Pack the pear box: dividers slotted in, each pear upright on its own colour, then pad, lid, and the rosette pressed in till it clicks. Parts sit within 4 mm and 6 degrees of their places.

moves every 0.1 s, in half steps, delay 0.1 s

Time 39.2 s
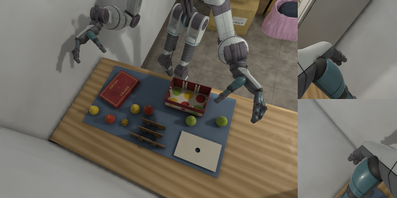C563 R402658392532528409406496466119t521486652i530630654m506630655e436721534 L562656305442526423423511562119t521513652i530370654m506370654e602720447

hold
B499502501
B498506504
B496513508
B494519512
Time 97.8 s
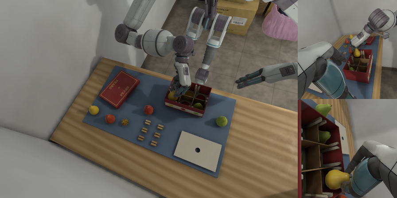C563 R508706353449583476536495407010t521537653i523579654m509556579e438691457 L595671343477594527596517522119t521514652i530370654m506370654e697677407

R500544500
R501530501
R500514500
R500504500
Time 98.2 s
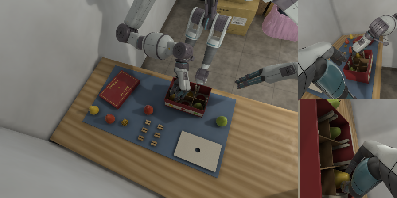C563 R508716353449583476536495407010t521537653i523579654m509556579e439694461 L595671343477594527596517522119t521514652i530370654m506370654e697677407

R500500500
hold
hold
R500504500
R500508500
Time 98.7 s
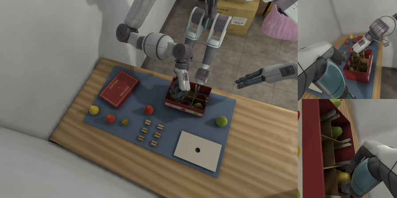C563 R508717353449583476536495407010t521537653i523579654m509556579e439694462 L595671343477594527596517522119t521514652i530370654m506370654e697677407

R500508500
R500506500t501510498i502490498
Rt500503499i500497499
R501502501t500499500i500501500
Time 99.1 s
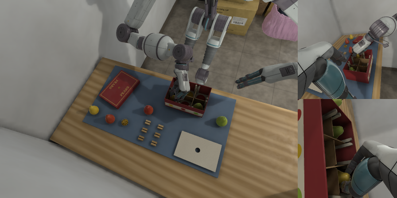C563 R508718353449583476536495407010t521537653i523579654m509556579e439695462 L595671343477594527596517522119t521514652i530370654m506370654e697677407

hold
Rt500499500
Ri500501500
Rt501498500i500502500
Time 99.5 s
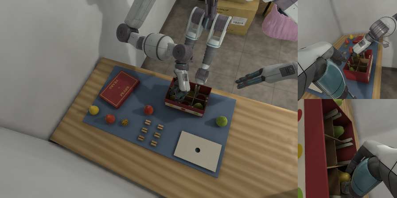C563 R508719353449583476536495407012t521535653i523581655m509556579e439695462 L595671343477594527596517522119t521514652i530370654m506370654e697677407

Rt501498500
hold
Rt500499500m500499503
Ri500501500m500498508
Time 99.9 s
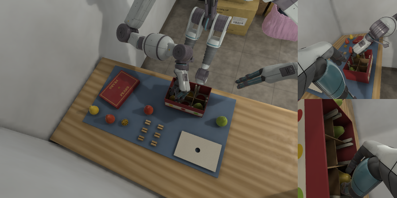C563 R508719353449583476536495407016t522533653i523583655m509556579e439695462 L595671343477594527596517522119t521514652i530370654m506370654e697677407

Rt500499500m500498509
Rm500499509
Rm500500506
Rm500500503
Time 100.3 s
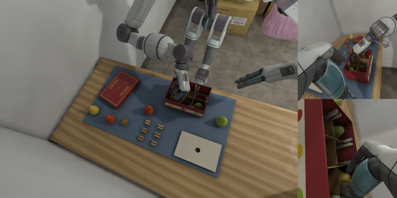C563 R508719353449583476536495407016t522532653i523584655m509554589e439695462 L595671343477594527596517522119t521514652i530370654m506370654e697677407

R500498500m499501503
R500488500
R500476500
R500458500e492484480
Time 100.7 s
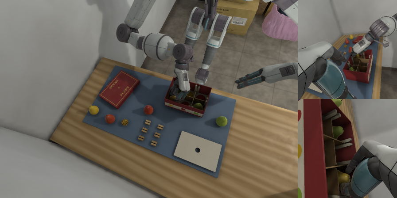C563 R508718353449583476536495407016t522532653i523584655m508554592e439695462 L595671343477594527596517522119t521514652i530370654m506370654e697677407

R499444499
R489434497502502493500
R477436494502506484500t500497500i499503500
R449452485503512469500t500494500i499506500
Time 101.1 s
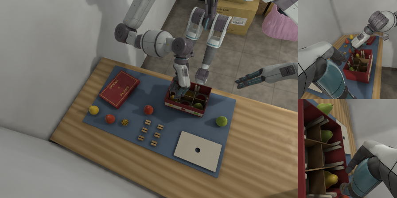C563 R507706353452584476536494407016t522532653i523584655m508555593e437691458 L595671343477594527596517522119t521514652i530370654m506370654e697677407

R428474481505516456500
R420490478506518449500e467490557
R424498479506520446500e472494558
R428502481505520445500
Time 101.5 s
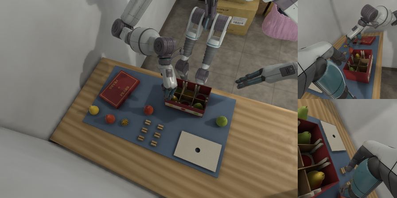C563 R495701349478596484522489403025t521527653i522589655m508555593e432689465 L595671343477594527596517522119t521514652i530370654m506370654e696677407

R432506482504520446500
R432506482504520446500
R431510483505522448500
R430514482505520448500
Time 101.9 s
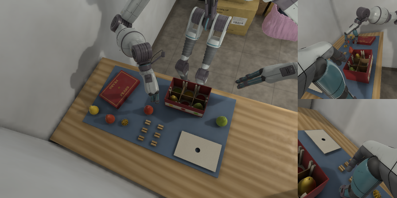C563 R482702346514598489503488401025t521526653i522590655m508555593e429689476 L595671343477594527596517522119t521514652i530370654m506370654e696677408

R428516483505520448500
R427520482505520451500
R432522482503518458500
R452522485502512470500
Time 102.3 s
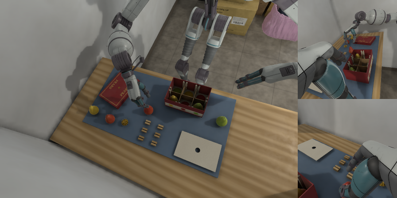C563 R470705343544589489487494401025t521526653i522590655m508555593e429691483 L595671343477594527596517522119t521514652i530370654m506370654e696677407

R472520491500506483500
R490512496499504493500
hold
hold
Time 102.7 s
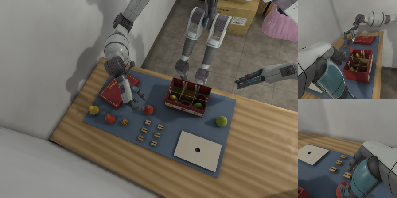C563 R464708340556581486480497402025t521526653i522590655m508555593e431693484 L595671343477594527596517522119t521514652i530370654m506370654e696677407

R500500500
R500504500
R504514499
R509528497
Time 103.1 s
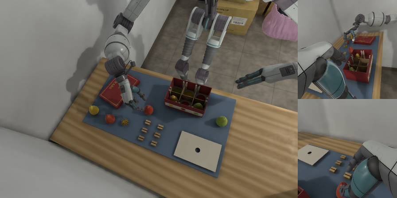C563 R464708340556582486480497402025t521526653i522590655m508555593e431693485 L595671343477594527596517522119t521514652i530370654m506370654e696677407

R516544496
R517552497
R514544497
R507528499501500501500
